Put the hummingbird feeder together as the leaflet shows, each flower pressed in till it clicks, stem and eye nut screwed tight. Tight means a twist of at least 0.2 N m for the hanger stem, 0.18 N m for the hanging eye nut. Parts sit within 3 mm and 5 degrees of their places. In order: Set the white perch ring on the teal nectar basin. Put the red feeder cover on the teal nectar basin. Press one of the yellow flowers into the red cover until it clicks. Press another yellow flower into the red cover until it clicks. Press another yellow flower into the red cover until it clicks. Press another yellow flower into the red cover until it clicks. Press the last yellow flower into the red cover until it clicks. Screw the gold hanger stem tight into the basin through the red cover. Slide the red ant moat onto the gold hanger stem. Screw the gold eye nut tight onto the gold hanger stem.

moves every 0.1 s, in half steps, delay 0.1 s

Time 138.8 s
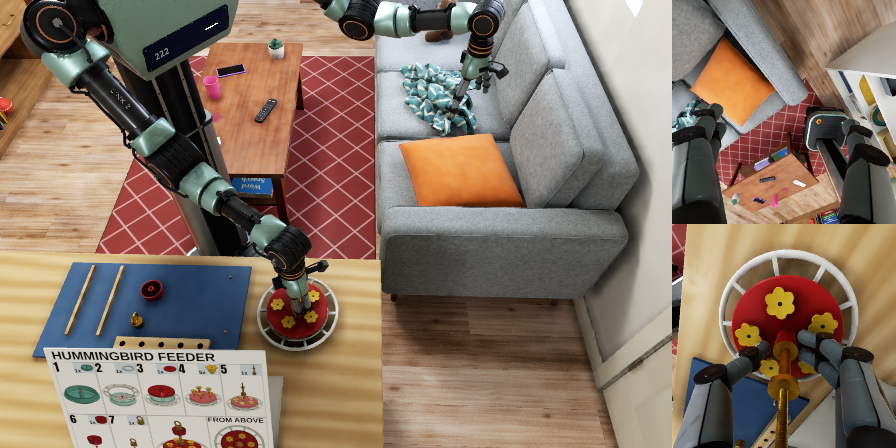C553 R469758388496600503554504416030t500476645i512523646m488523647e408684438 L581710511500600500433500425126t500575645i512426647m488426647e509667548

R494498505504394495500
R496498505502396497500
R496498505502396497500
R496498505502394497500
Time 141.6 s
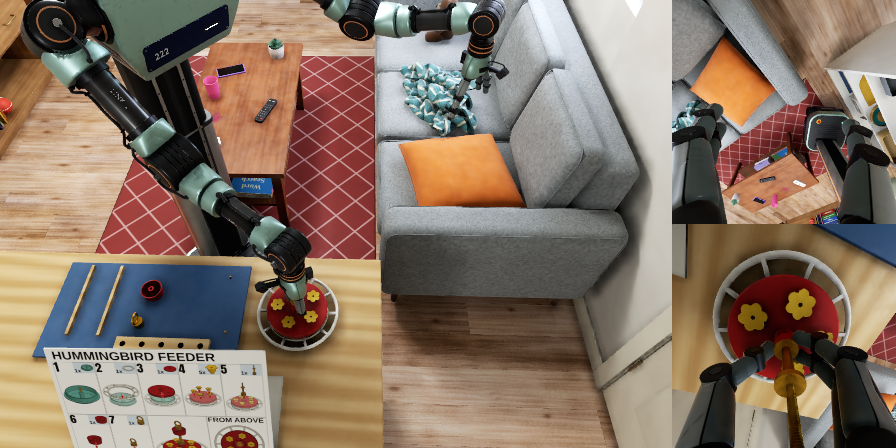C553 R470758387497600503473496596017t500483645i512517646m488517646e408683437 L581710511500600500433500425126t500575645i512426647m488426647e509667548

R494498508495606504500t500518492m500486495
R494498508496604502500t500517492i500487495
R494498508496604502500t500517493i500488496m500487496
R496498509498604503500m500488496
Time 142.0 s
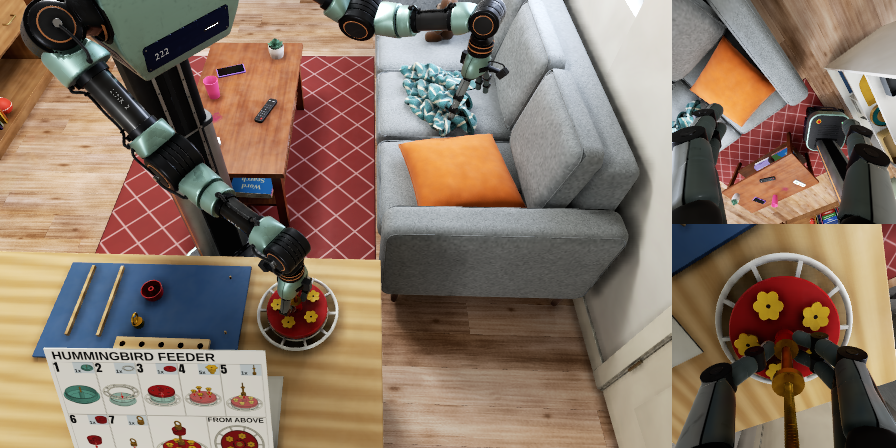C553 R469758388497600503549499587017t500483645i512517646m488517646e407684437 L581710511500600500433500425126t500575645i512426647m488426647e509667548

R496498509498606503500t500516493
R497498508496606505500
R497498508496604505500i500489496
R499498509495606504500
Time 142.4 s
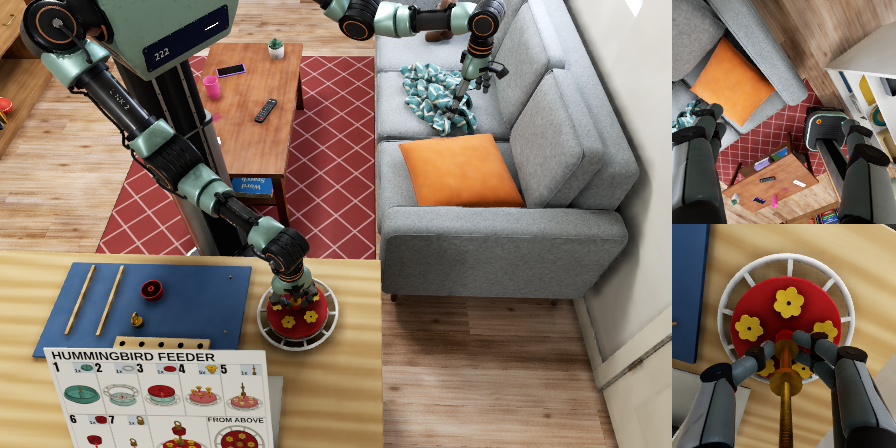C553 R469758388497600503596502528018t500482645i512517646m488517646e407684437 L581710511500600500434500425126t500575645i512426647m488426647e509667548

R499498509495604504500m500489497
R499498509496602502500
R499498509496604502500
R499498509498604503500
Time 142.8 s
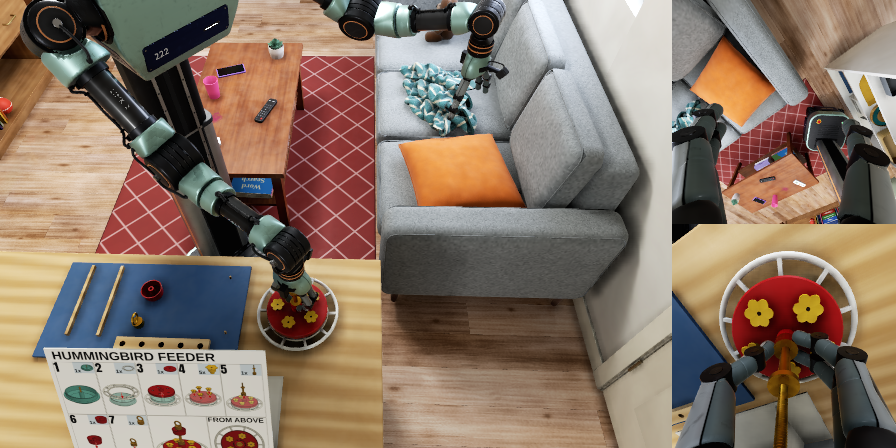C553 R469758388497600503587504451018t500482645i512517646m488517646e407684438 L581710511500600500434500425126t500575645i512426647m488426647e509667548

R500498507498606503500
R500498507498604503500t500515494i500490497
R500498507496604505500
R500498507496604505500
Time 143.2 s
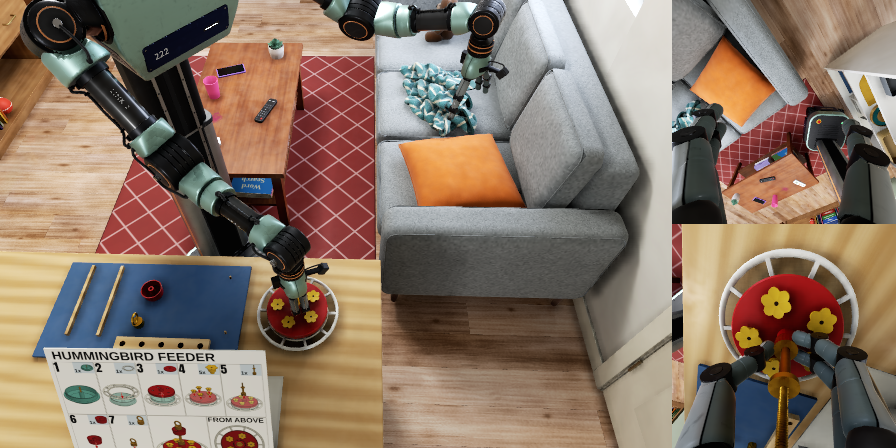C553 R469758388497600503527504404018t500482645i512517646m488517646e407684438 L581710511500600500433500425126t500575645i512426647m488426647e509667548

R498498506496606502500m500490497
R499498504496608502500
R499500504498604503500
R499500504498602503500t500514494i500491497
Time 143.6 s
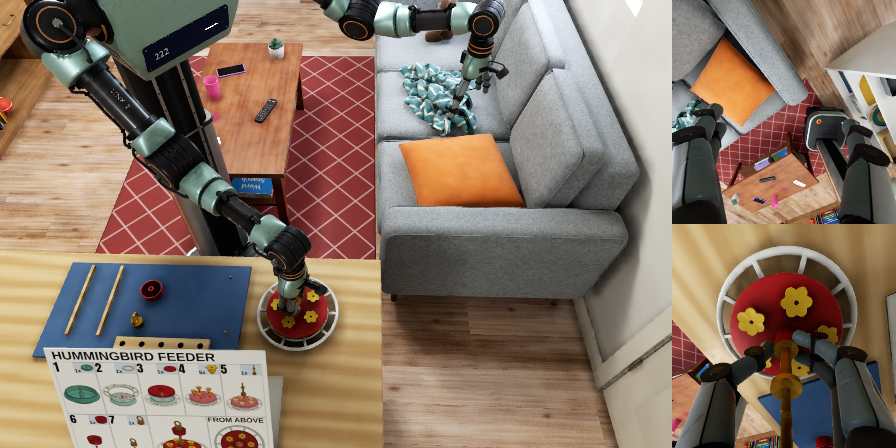C553 R470758388497600503451501413018t500482645i512517646m488517646e408684437 L581710511500600500434500425126t500575645i512426647m488426647e509667548

R498498503496606502500m500490497
R496498505496606502500
R496500505498606503500t500513495
R495500504498604503500
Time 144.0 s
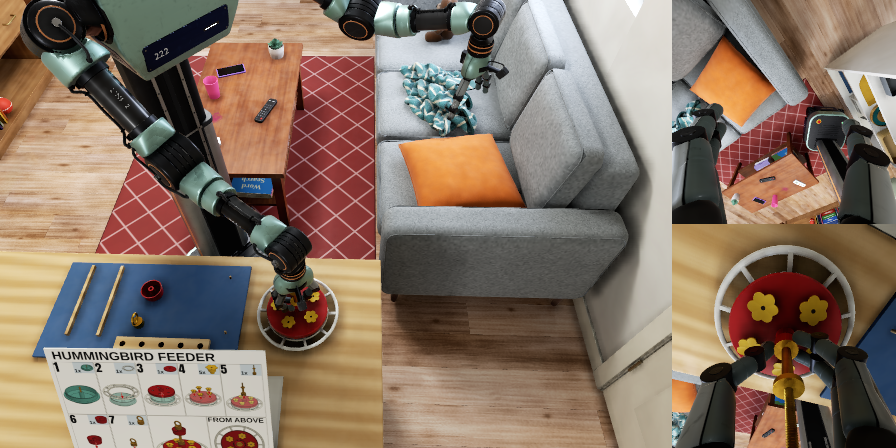C553 R470758388497600503404498473018t500483645i512517646m488518646e408683437 L581710511500600500434500425126t500575645i512426647m488426647e509667548

R495498504495602504500
R496498505496576502500
R495500506499536502500
hold
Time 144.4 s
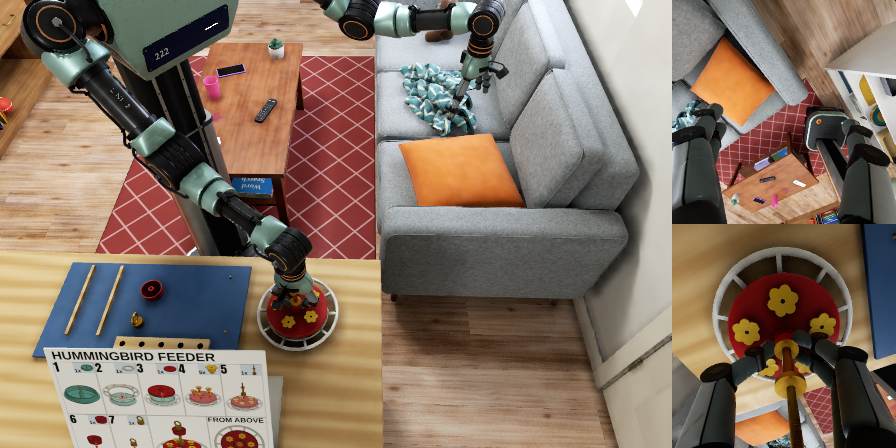C553 R470758388497600503409496542018t500483645i512518646m488518646e408683437 L581710511500600500434500425126t500575645i512426647m488426647e509667548

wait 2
Ri500491497
Rt500506498i500496499m500495499
Rt500499500i500501500m500501500
Rt500498500i500502500m500502500
R495500506500492500500t500497500i500503500m500503500
R497500508501456498500t500497500i500503500m500503500
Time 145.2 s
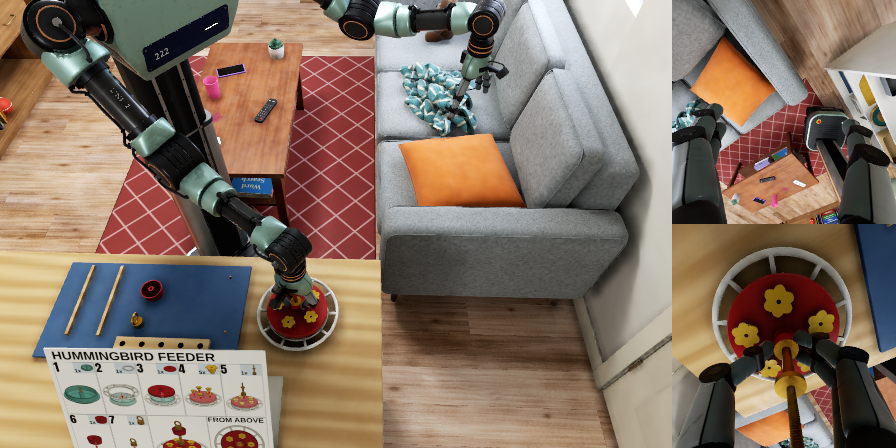C553 R470758388497600503411496545021t500481645i512519646m488519647e408683437 L581710511500600500434500425126t500575645i512426647m488426647e509667548

R498498506502416497500
R497498508502396497500t500498500m500502500
R496498509502392497500t500498500
R497500510502392497500i500501500
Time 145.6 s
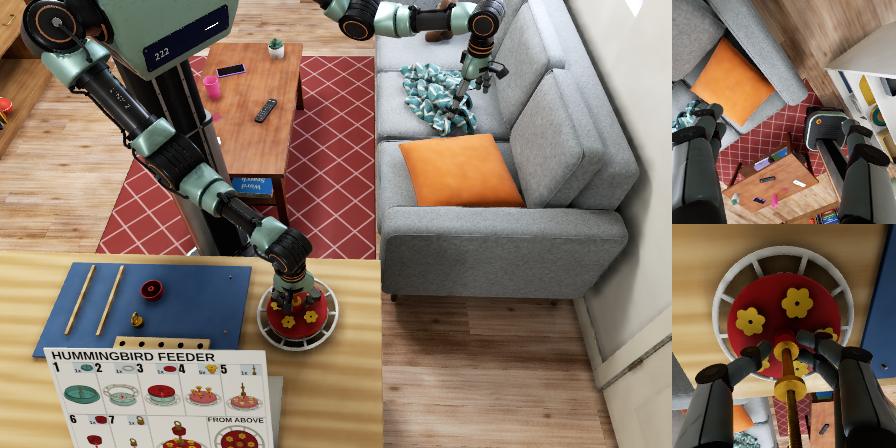C553 R470759388497600503400497496027t500478645i512522646m488522647e408683436 L581710511500600500433500425126t500575645i512426647m488426647e509667548

R497500508502394497500
R495500506502396497500
R494500508502394497500
R494500508502392497500
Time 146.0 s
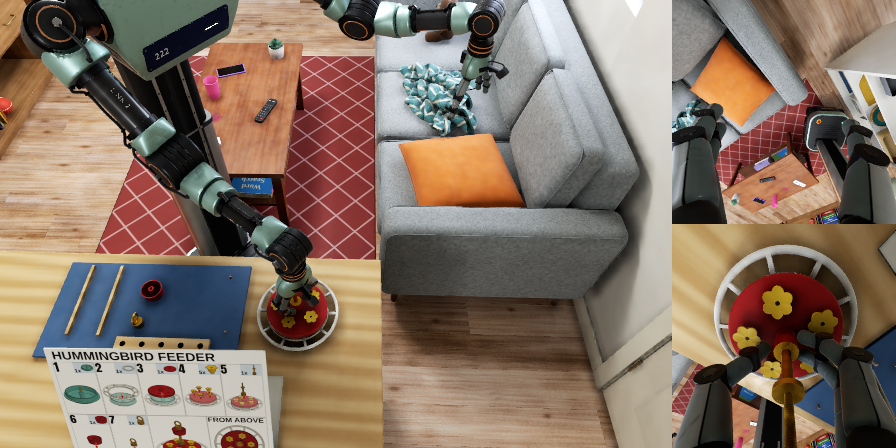C553 R470759388497600503432500427029t500476645i512522646m488523647e408683437 L581710511500600500434500425126t500575645i512426647m488426647e509667548

R494498508504394498500
R495500506504394498500
R495500506504394495500
R494500505504396495500
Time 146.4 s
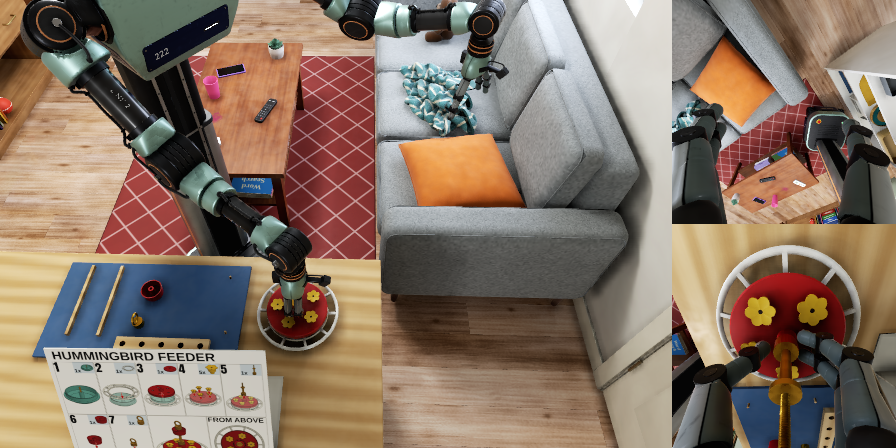C553 R470759389496600503506503400029t500476645i512523646m488523647e408683437 L581710511500600500434500425126t500575645i512426647m488426647e509667548

R493500507502400497500
R495500506501438498500
R495500506500476500500
hold
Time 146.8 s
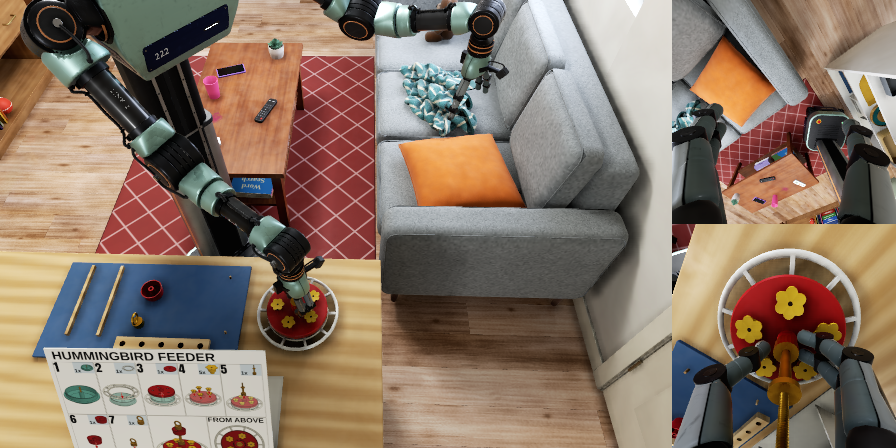C553 R469759389497600503565504424029t500476645i512523646m488523647e407684437 L581710511500600500434500425126t500575645i512426647m488426647e509667548

hold
Rt500504500i500497500m500496500
Rt500512500i500489500m500488500
Rt500511500m500489500
Rt500504498i500497499m500496498
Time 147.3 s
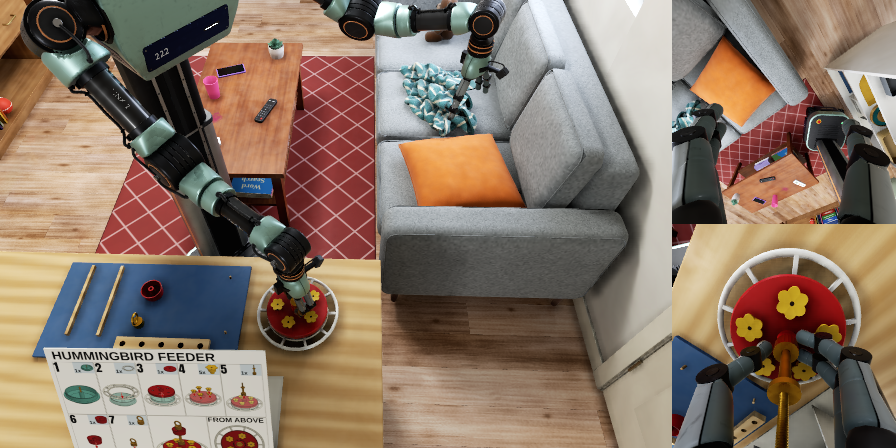C553 R469759388497600503566504425022t500480645i512520646m488519647e407684437 L581710511500600500434500425126t500575645i512426647m488426647e509667548

R497504508t500513493i500491496m500490495
R497508508t500522487i500484492m500482491
R495508506t500523488i500483493
R495510506t500525488i500482493m500480492
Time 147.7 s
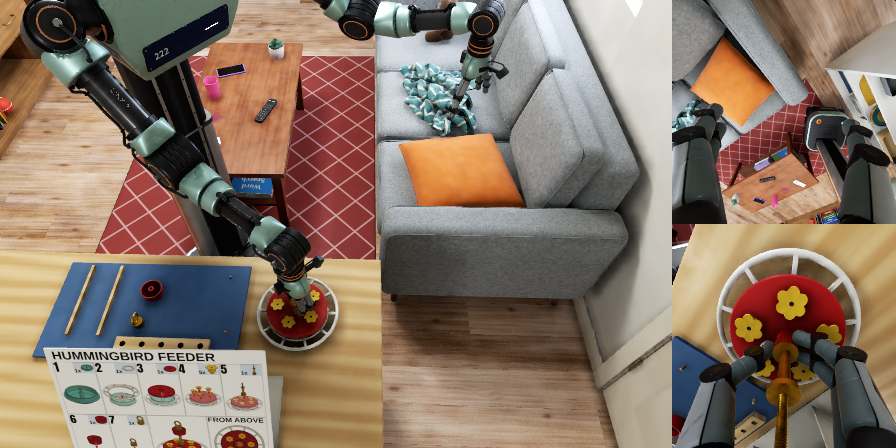C553 R469760388497600503566504425018t500482645i512517646m488517646e408684437 L581710511500600500433500425126t500575645i512426647m488426647e509667548

R495512506
hold
R495514506502504501500
R495514506500526503500
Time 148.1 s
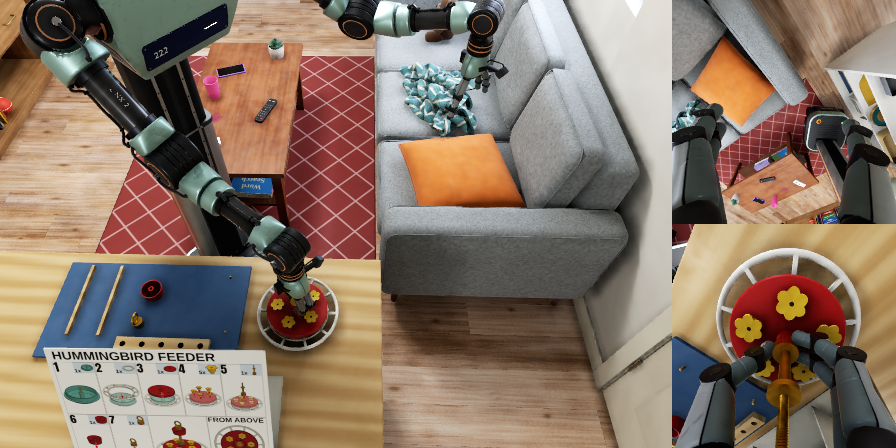C553 R469760388497600502566504425017t500483644i512516646m488517646e408683437 L581710512500600500434500425126t500575645i512426647m488426647e509667547

R496512509499550502500
R496512509499562502500
R497514508499564502500
R497514508498560503500
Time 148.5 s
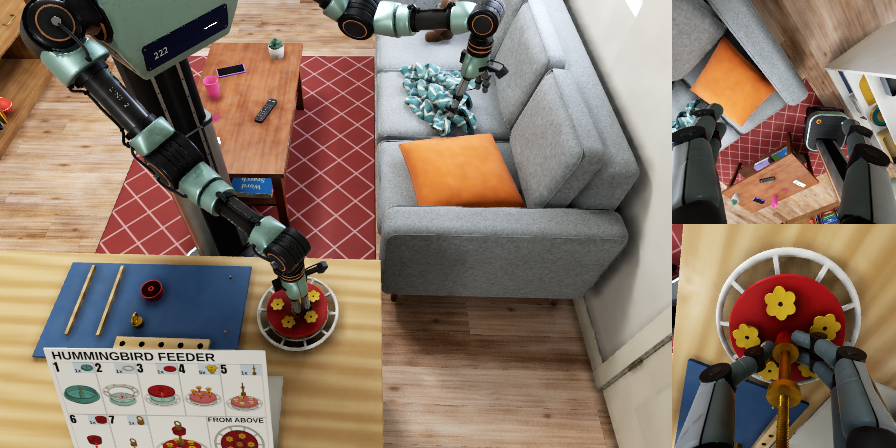C553 R469760388497600503541504409017t500483644i512516646m488517646e408683437 L581710512500600500434500425126t500575645i512426647m488426647e509667547

R494512508498556503500
R494512508500542503500
R494512508500528503500
R494514508499520504500
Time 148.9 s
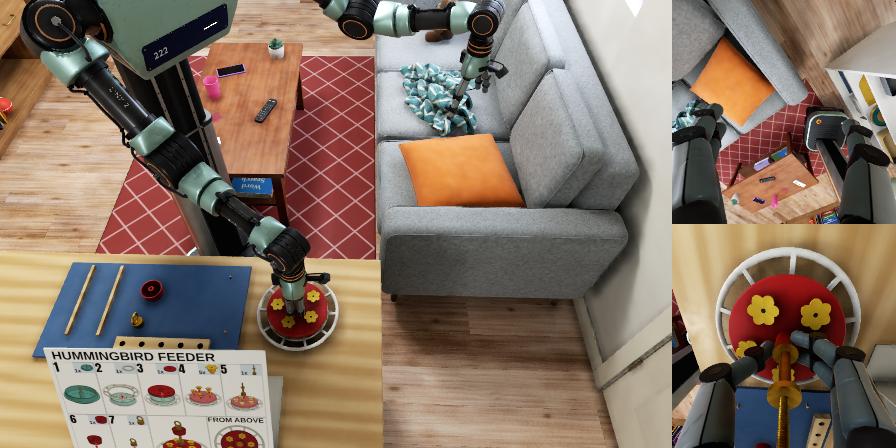C553 R470760388498600503504503400017t500483645i512515645m488517646e408683437 L581710512500600500434500425126t500575645i512426647m488426647e509667547

R494514508499520504500
R498500503500500500500 L499504502
hold
hold
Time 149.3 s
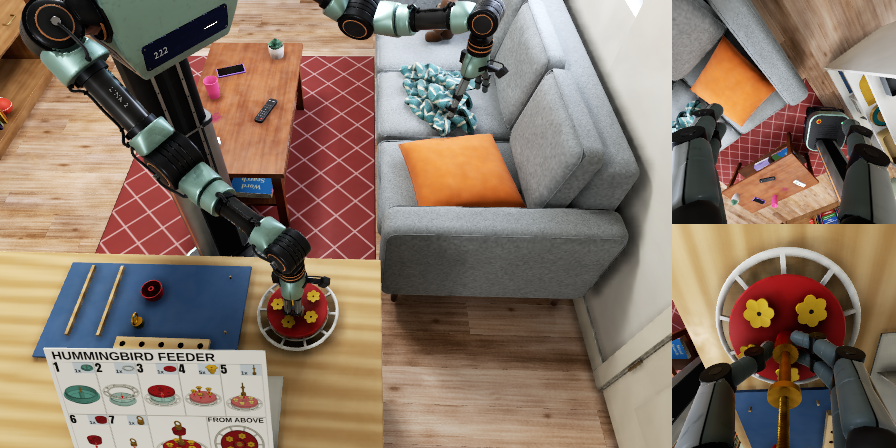C553 R470760388499600503495503400017t500483645i512515646m488517646e408683436 L581710512500600500434500425126t500575645i512426647m488426647e509667547

hold
hold
R496498505500500500500
hold
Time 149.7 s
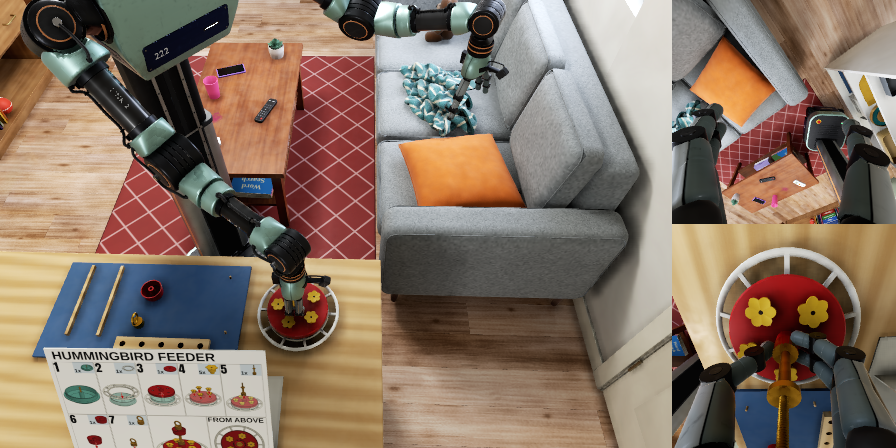C553 R470760388498600503497503400017t500483645i512515646m488517646e408684437 L581710511500600500434500425126t500575645i512426647m488426647e509667547

hold
hold
hold
R495498506
hold
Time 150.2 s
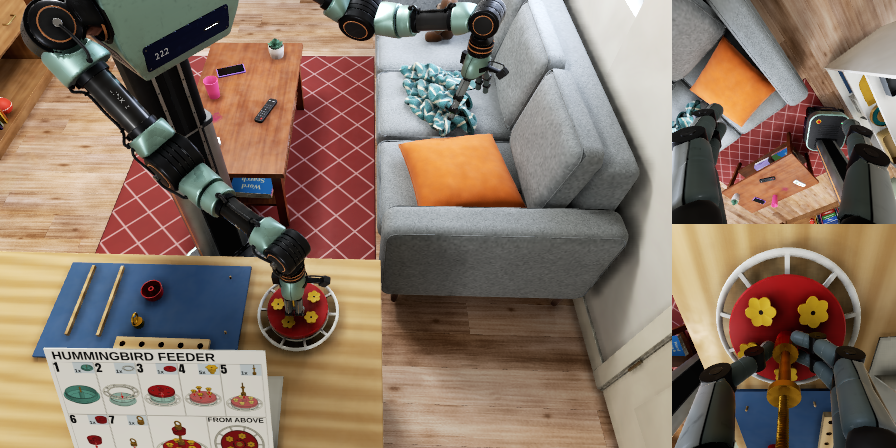C553 R470760388499600503497503400017t500483645i512515646m488517646e407684437 L581710511500600500434500425126t500575645i512426647m488426647e509667547

hold
hold
R496500505t500516493i500489496m500486495
R496502505499498502500t500504499i500497499m500497499
Rt500499500i500501500m500501500
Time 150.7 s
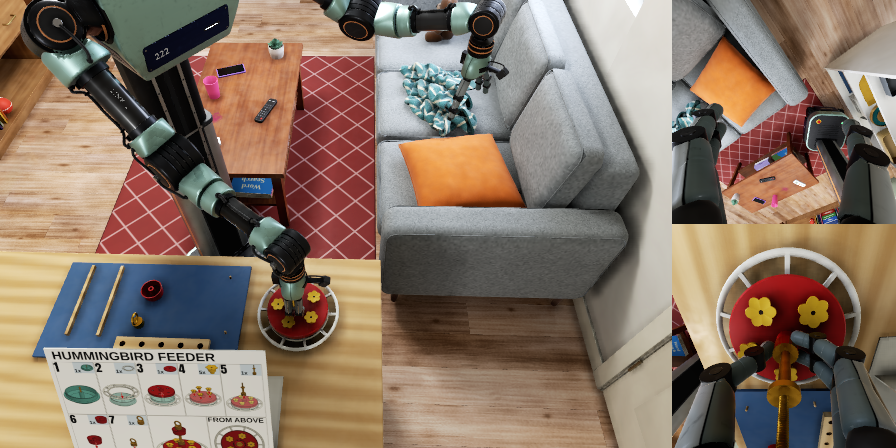C553 R470760388499600503497503400017t500482645i512515646m488517646e407684437 L581710511500600500433500425126t500575645i512426647m488426647e509667547

Rt500498500i500503500m500503500
Rt500497500i500504500m500503500
Rt500496500i500506500m500505500
Rt500485500i500515500m500513500
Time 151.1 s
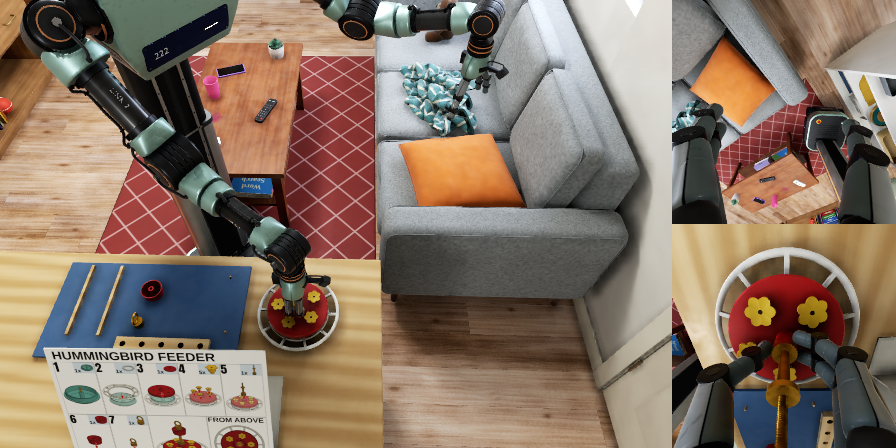C553 R470760388498600503498503400023t500479645i512518646m488520646e408683437 L581710511500600500434500425126t500575645i512426647m488426647e509667547

R497502508500502500500t500481500i500520501m500519500
hold
Rm500514500
Rm500514501
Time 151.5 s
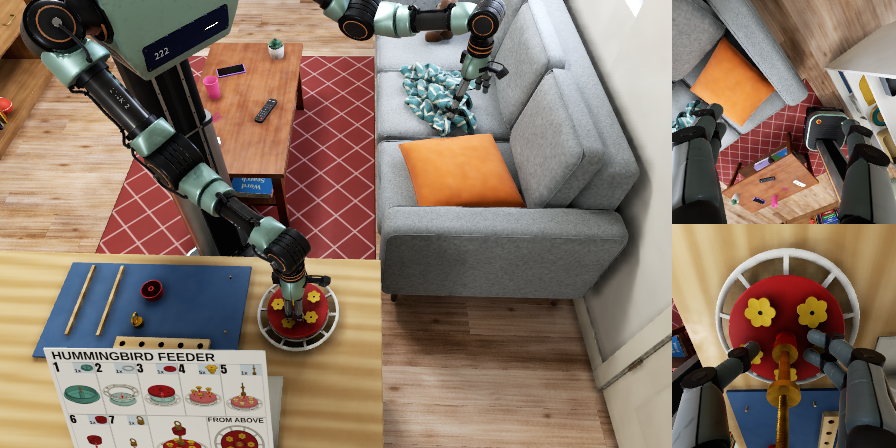C553 R470759388499600503496503400054t500462645i512536647m488530646e408684437 L581710511500600500434500425126t500575645i512426647m488426647e509667547

Rm500515501
Rm500516501
R490494503499498502500m500517501
R482478504499494502500m500518501
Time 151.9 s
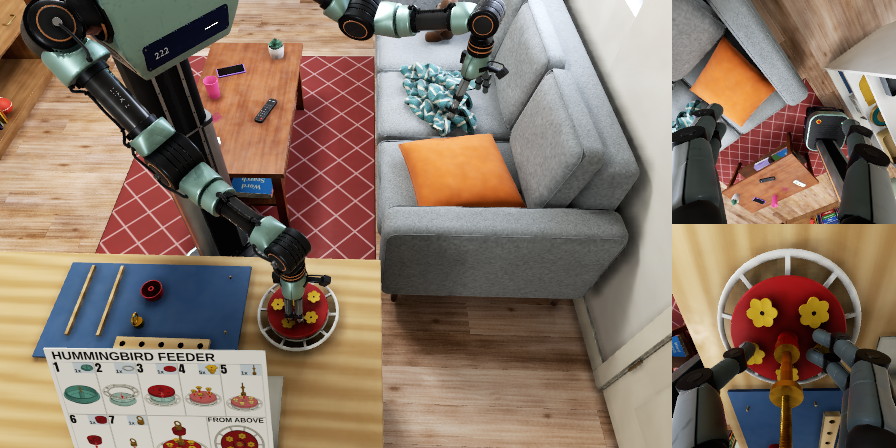C553 R470759389498600503496503400061t500459645i512539647m488535646e408683437 L581710511500600500434500425126t500575645i512426647m488426647e509667547

R463470510500490500500m500505500
R434474516498486499500m500495500
R412484520498482499500m500492500
R400490522500478500500
